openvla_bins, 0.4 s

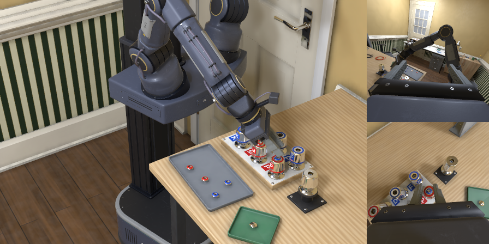R 258 70 1653, 63 68 38, -15 58 -80, 28. L 235 -400 1823, -61 53 -59, -80 -44 41, 110. Camera 1145, -2 -81 -59

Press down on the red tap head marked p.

128 129 128 128 130 126 65 128 128 128 128 128 128 255
